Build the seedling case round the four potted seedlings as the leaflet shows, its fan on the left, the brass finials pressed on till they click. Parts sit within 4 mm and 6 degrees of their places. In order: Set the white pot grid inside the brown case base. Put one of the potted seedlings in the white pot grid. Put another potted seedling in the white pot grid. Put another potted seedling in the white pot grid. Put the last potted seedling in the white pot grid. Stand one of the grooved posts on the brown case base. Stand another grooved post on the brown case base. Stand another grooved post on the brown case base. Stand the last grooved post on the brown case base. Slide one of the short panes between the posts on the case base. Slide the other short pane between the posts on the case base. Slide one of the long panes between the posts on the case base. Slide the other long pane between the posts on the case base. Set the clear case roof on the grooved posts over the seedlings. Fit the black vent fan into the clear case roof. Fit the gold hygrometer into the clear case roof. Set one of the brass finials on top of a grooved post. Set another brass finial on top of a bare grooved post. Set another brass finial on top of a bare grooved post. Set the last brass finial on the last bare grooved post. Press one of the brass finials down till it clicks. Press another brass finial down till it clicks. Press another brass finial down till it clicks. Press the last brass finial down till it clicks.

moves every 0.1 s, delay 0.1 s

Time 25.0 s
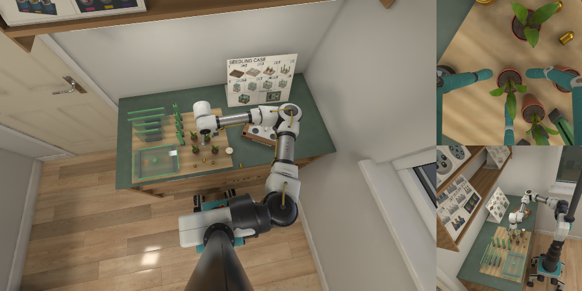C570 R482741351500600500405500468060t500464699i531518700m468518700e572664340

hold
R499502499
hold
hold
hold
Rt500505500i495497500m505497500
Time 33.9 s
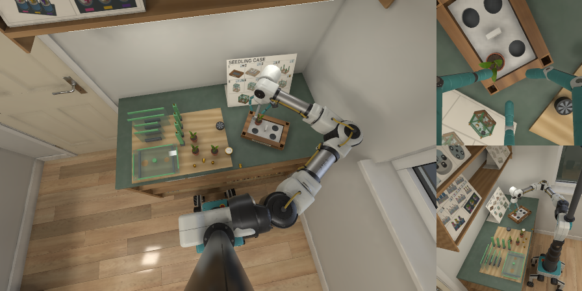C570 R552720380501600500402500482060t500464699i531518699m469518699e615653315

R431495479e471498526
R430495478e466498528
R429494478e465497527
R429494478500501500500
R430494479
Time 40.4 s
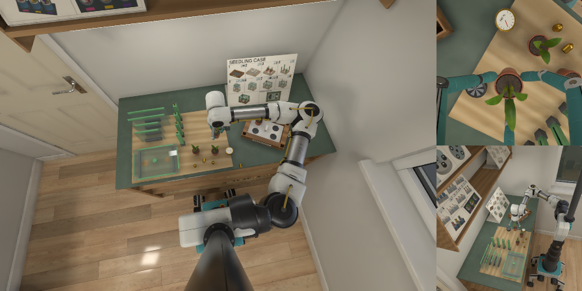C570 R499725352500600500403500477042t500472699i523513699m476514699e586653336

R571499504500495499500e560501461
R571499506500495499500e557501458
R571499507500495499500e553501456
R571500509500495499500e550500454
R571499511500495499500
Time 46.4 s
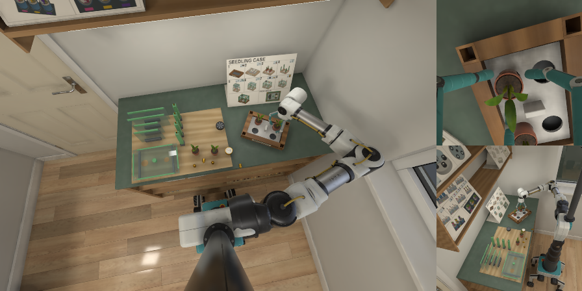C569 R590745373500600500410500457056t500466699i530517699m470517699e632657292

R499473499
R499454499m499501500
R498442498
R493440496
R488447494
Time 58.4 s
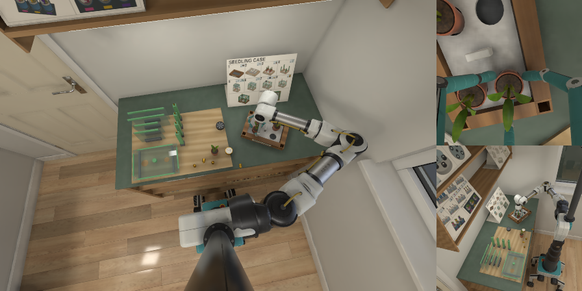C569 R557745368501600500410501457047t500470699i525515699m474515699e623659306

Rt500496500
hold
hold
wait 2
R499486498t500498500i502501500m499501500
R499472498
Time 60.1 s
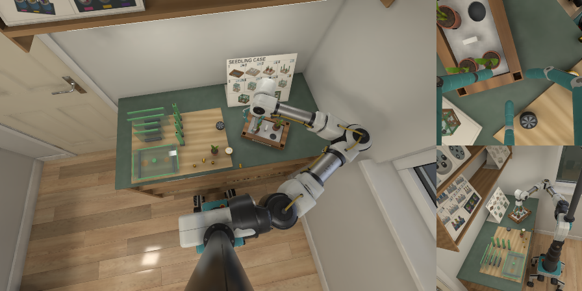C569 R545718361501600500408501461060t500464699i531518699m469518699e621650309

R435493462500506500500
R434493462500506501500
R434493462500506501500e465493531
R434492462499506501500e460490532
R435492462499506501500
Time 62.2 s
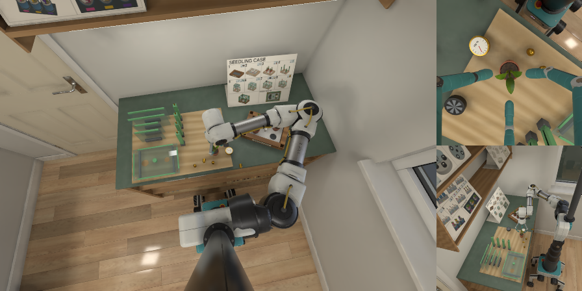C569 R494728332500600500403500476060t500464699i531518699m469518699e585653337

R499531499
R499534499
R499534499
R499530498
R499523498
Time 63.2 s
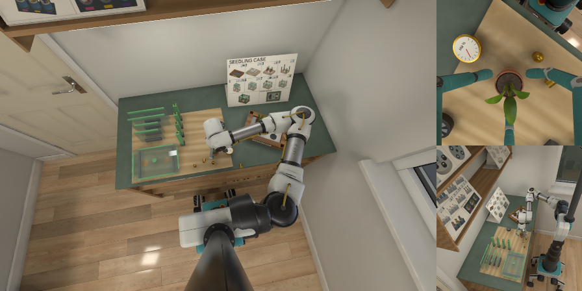C569 R494744332500600500403500476060t500464699i531518699m469518699e585662336

Rt500502500i498499500m502499500
Rt500508500i493496500m507496500
Rt500511500i490494500m510494500
Rt500501500i498499500m502498500
Rt500504499i494496498m506496498
Rt500504499i494496498
Rt500506499i493496499m507497499
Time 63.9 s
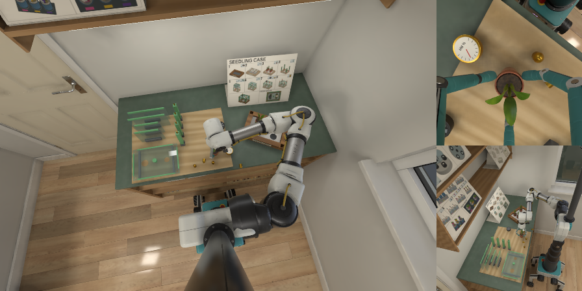C569 R494744332500600500403500476044t500471699i525514699m476514699e585662336

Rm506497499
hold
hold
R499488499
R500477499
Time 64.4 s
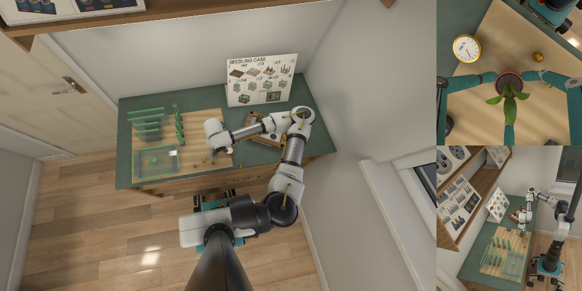C569 R494744332500600500403500476042t500472699i524514699m477513699e585662336

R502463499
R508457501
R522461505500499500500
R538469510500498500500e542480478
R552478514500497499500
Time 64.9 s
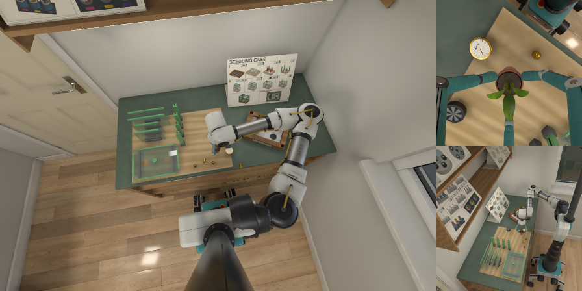C569 R500730333500600500403500475033t500476698i519511698m481511698e592654334

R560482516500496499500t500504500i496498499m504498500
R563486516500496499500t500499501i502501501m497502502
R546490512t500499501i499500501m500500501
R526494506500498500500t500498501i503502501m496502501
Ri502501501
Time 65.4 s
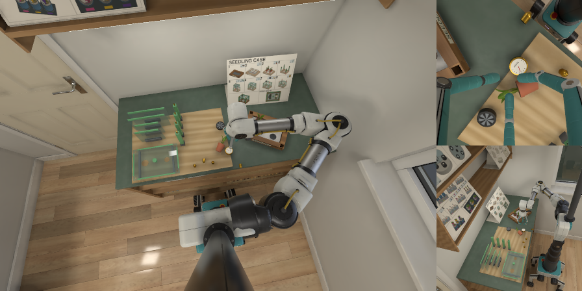C569 R519725340500600500404500471031t500476699i518511699m482511699e608652323

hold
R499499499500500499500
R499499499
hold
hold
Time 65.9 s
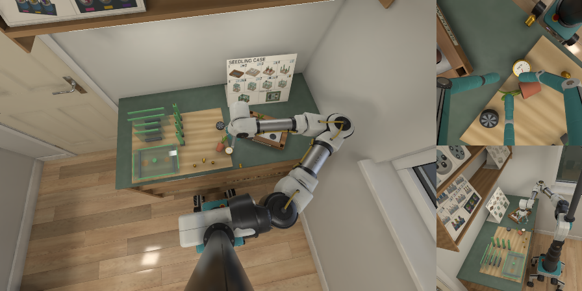C569 R521725340500600500404500471035t500476699i520512700m480512699e609652321

R495502503498502501500
R489507508495506503500
R484511514489512505500
R482514517483517506500
R481515520479521507500
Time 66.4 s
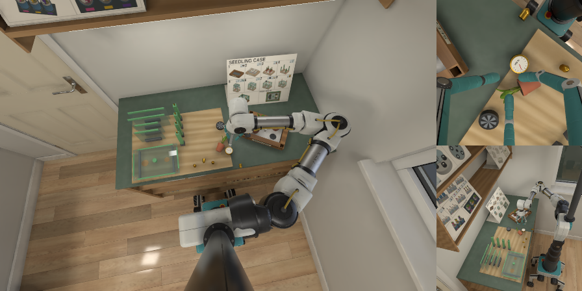C569 R517727343497600493402495478035t500476699i520512700m480512699e608653323

R480516520476523506500
R480516521475523505500
R480516520474523504500
R480517520474522503500
R480517519473521501500
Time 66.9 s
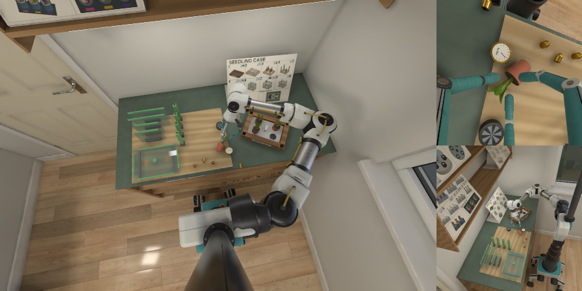C570 R509734349483591463402487513035t500476699i520512700m479512699e600658328

R482515517475519500500e469517516
R484513515479516499500e471514514
R488511509483512499500
R491510503487509499500
R492512495490507499500
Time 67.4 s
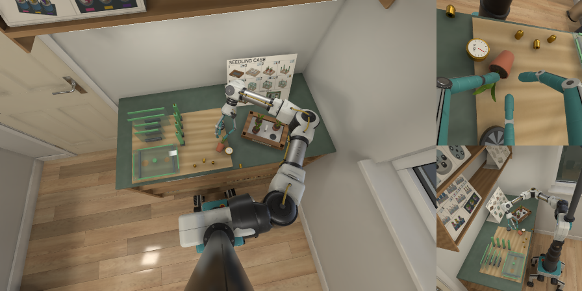C570 R502739353472576441408496538035t500476699i520512700m479512699e589665334

R491515488493505499500
R493514487495503499500
hold
R498503495
hold
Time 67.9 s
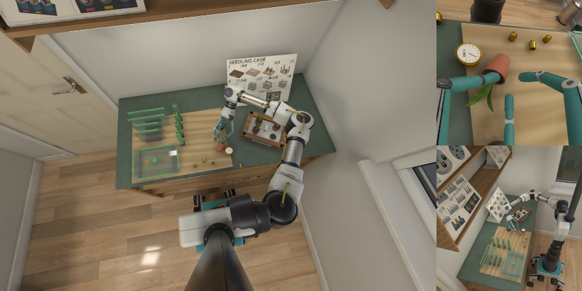C570 R500744350470571436410500543035t500476699i520512700m479512699e586669334

hold
R499499499
Rt500495501i498499501m502499501
hold
Rt500495501
Rt500495501i497498500m502499501
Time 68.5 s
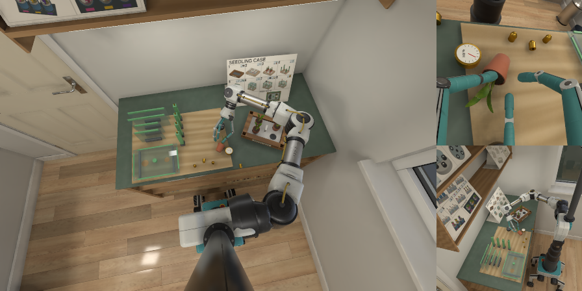C570 R499744350470571436410500543036t500472700i519511701m481511700e586670334

Ri497498500
Rt500496500i497498500m503499500
Rt500497500i497498500m504498500
Ri496498499m504498499
Rt500497499i496498499m503498499
Rt500497499i496498499m503498499
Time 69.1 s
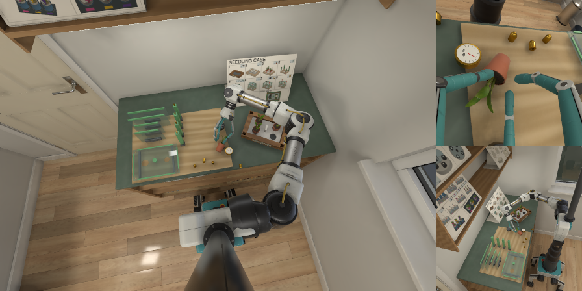C570 R499744350470571436410500543033t500465701i514508700m485509701e586670334

Rt500497500m503498500
Rt500495500i498499500
Rm502498500
Rt500496500
Rt500497500
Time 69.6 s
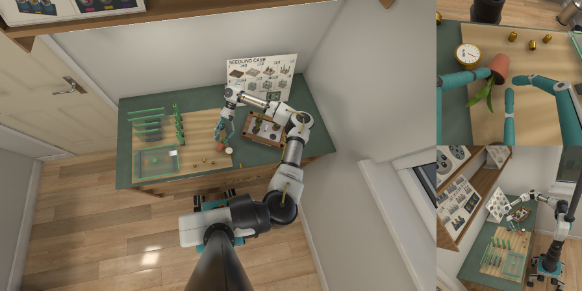C570 R499744350470571436410500543031t500459700i510506700m489506700e586670334

Rt500496500m501500500
hold
Rt500496500
Rt500497500
Rt500497500
Rt500497500
Rt500497499
hold
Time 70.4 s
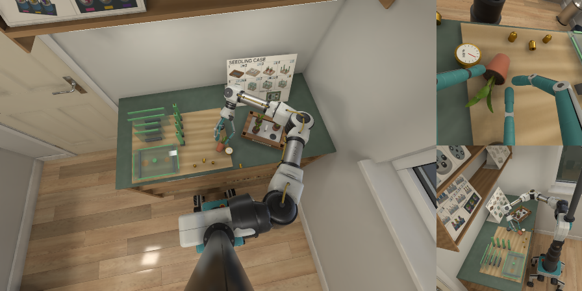C570 R499744350470571436410500543035t500450700i510506700m491505700e586670334

hold
R499505494
R497510490500501501500
R495516485
R493517484
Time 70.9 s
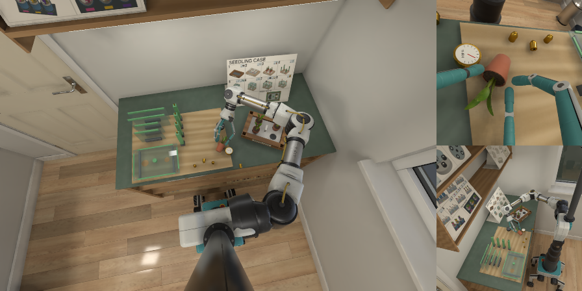C570 R499746348469570436410500544036t500449699i510506700m491505700e586670334

R493515485
R493512487
R496507491
hold
hold
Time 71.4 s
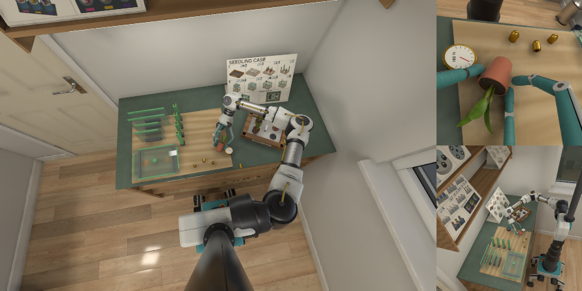C570 R497751344468570436410500544036t500449699i510506700m491506700e587674333

R499499498
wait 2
Rt500505500i495497498m504497498
R499499499
Rt500506499m504497498
Rt500506499i496497498m505497498
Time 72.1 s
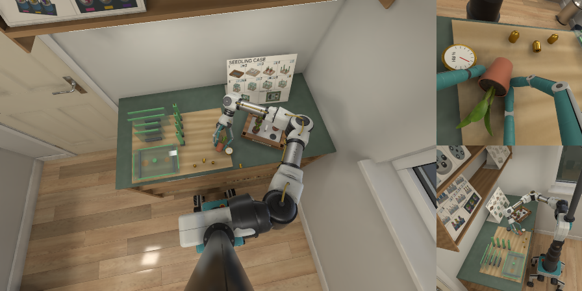C570 R497751343468570436410500544030t500452699i506504698m493504698e587674333

Rt500505500i496497498
Rm504497498
hold
Ri497497499m502497499
Ri498497499
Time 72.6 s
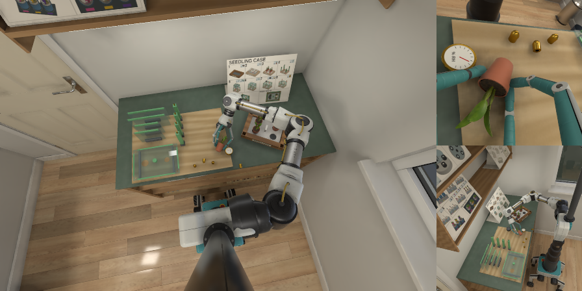C570 R497751343468570436410500544028t500453699i506504698m494504698e587674333

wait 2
R499489499e501493501
R499479499e504487501
R499467499503500498500
R498462499505500496500
R496467504508500494500
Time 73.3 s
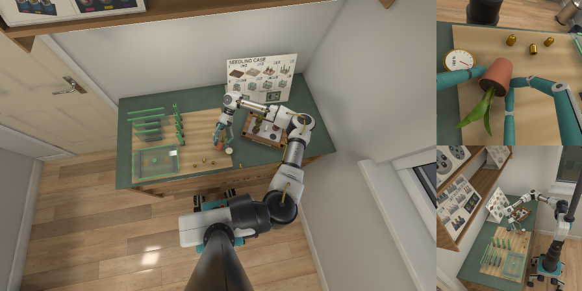C570 R497745343469571437410500544028t500452699i506504698m494504698e589668333

R493477509510500493500
R489487516515500491500
R484491522520500488500
R481493527524501485500
R479493529527501483500
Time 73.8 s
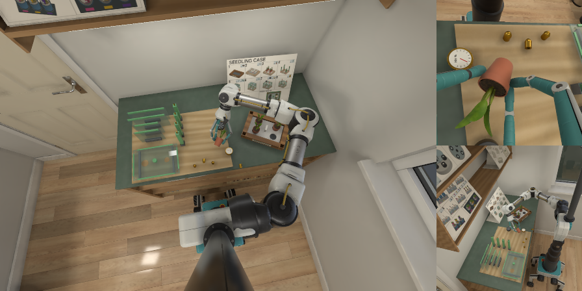C570 R494738350478585452410502544028t500452699i506504698m494504698e584660336

R478493532529501483500e469472513
R478493532530501483500
R477494532531502483500
R477495532531502483500
R477496532531502483500
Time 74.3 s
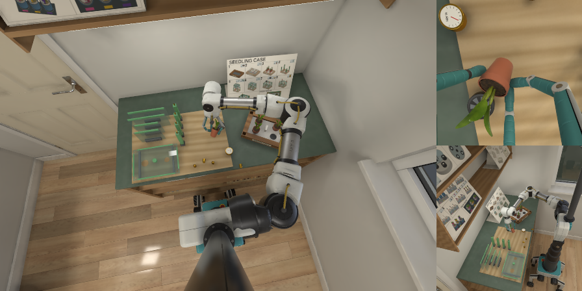C570 R488737364498599486412505547028t500452699i506504698m494504698e573652340

R478496532531501483500
R478497532531501484500
R479497531530501485500
R482497526526501488500
R485499520521500490500e462499501
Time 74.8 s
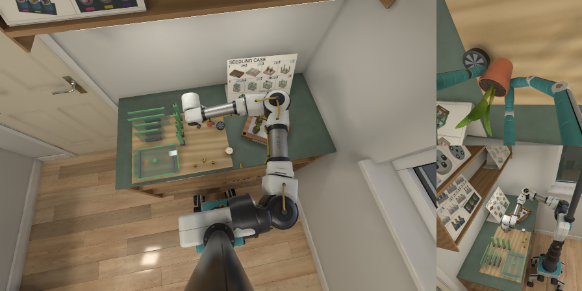C570 R481736380521594527414504551028t500452699i506504698m494504698e554647344

R489508514516500492500e470504500
R493518509513500493500e473511500
R496527504509500496500e481517500
R498530501506500498500
R499522499
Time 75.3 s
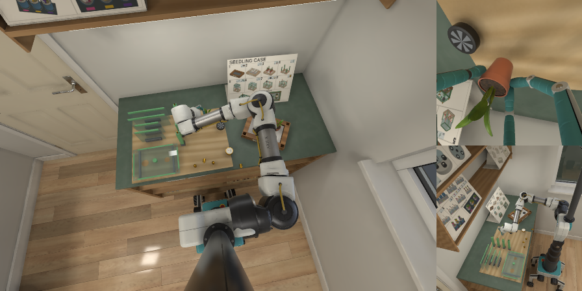C570 R478740388531583547415503552028t500452699i506504698m494504698e541649344

hold
hold
hold
hold
hold
R499501499
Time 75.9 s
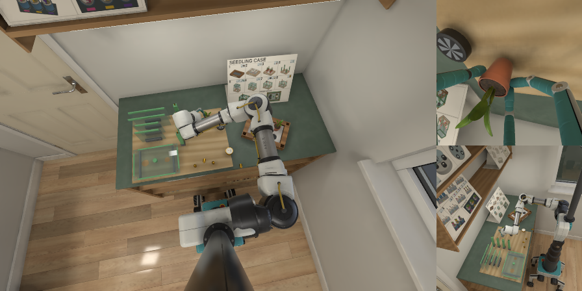C570 R478746388531581549415501552028t500452699i506504698m494504698e540653344

R499504499499500500500
R500506500498500500500
R500506500
hold
hold
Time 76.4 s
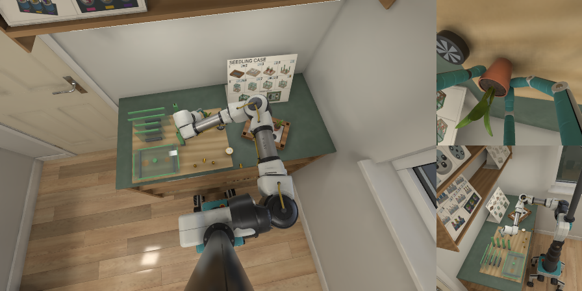C570 R478749389531582548415502552028t500452699i506504698m494504698e540654344

hold
Rt500494500i502501499m498501499
hold
hold
Rt500494500i503502501m497502501
Rt500495500i501501501m499501501
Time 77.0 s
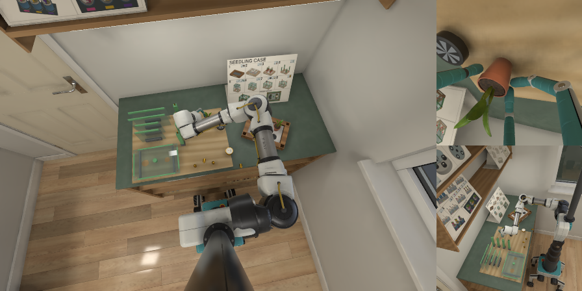C570 R478749389531582548415502552035t500447699i507505697m492505697e540654344

Rt500496500i500500501m500500501
hold
Ri500499501m500500501
Ri501500501
Rm499500501
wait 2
R495490494
R490479489499500500500
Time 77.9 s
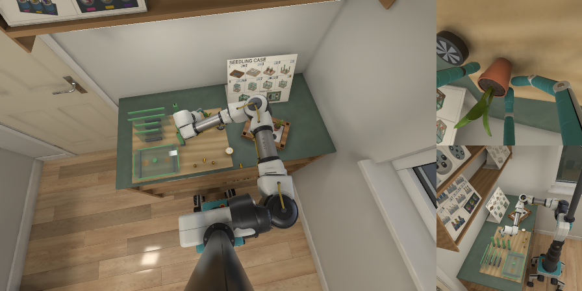C570 R478749389531582548415502552040t500442699i509505699m490505699e540654344

R484465485496498501500
R482457483493495501500e500474499
R484457486488492502500
R487461489484489503500
R490467492483488503500
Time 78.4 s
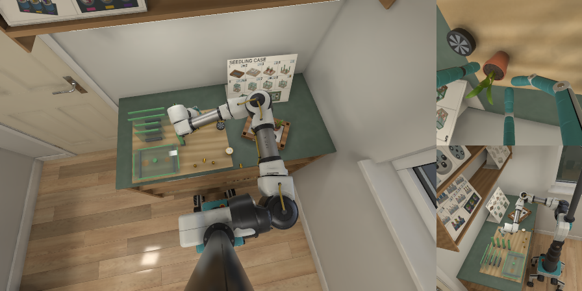C570 R472736383527586542412505547040t500442699i509505699m490505699e540647344

R492472494484488504500
R494478495487490503500
R498484497490493503500
R504489500491493503500
R510490504491493503500
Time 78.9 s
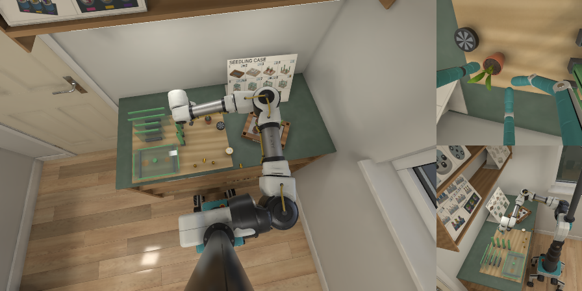C570 R470727380518594528406509532040t500442699i509505699m490505699e545642344

R518490507489490504500
R523488510487488506500
R527488511485486507500
R527488511484486508500
R524490510486487507500e527503497
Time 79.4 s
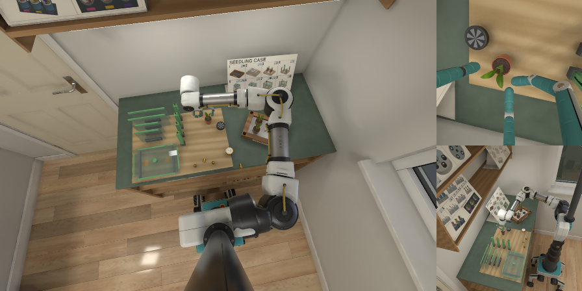C570 R477723383508599513402506516040t500442699i509505699m490505699e556642343

R519493509489490506500e521503497
R512502506493493504500e511506499
R506511505495495503500e505508500
R501512503e500509501
hold
